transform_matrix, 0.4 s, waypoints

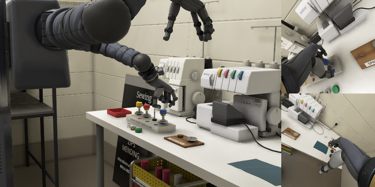R 380 -363 1138, 0 0 -100, 100 0 0, 96, tips 15 -12 123, 21 106 124, 4 106 125, -13 107 122, -28 104 102. L 560 79 842, 0 1 -100, -99 -14 0, 25, tips 16 -19 107, 16 -75 108, 7 -43 74, -10 -40 66, -21 -39 59. Base. Camera -169 -1252 1134, 42 90 -15, 91 -42 1
right matrix: 0.001 1.000 -0.001 0.380 1.000 -0.001 -0.001 -0.363 -0.001 -0.001 -1.000 1.138; gripper: 0.096; thumb: 0.015 -0.012 0.123; index: 0.021 0.106 0.124; middle: 0.004 0.106 0.125; ring: -0.013 0.107 0.122; little: -0.028 0.104 0.102
left matrix: 0.137 -0.991 -0.001 0.560 -0.990 -0.137 0.007 0.079 -0.007 0.000 -1.000 0.842; gripper: 0.025; thumb: 0.016 -0.019 0.107; index: 0.016 -0.075 0.108; middle: 0.007 -0.043 0.074; ring: -0.010 -0.040 0.066; little: -0.021 -0.039 0.059
base: 0.000 0.000 0.000

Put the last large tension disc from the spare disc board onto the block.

right matrix: 0.001 1.000 -0.001 0.380 1.000 -0.001 -0.001 -0.362 -0.001 -0.001 -1.000 1.138
left matrix: -0.250 -0.968 0.001 0.578 -0.968 0.250 -0.002 -0.083 0.002 -0.002 -1.000 0.831; index: 0.016 -0.075 0.107; ring: -0.010 -0.040 0.065
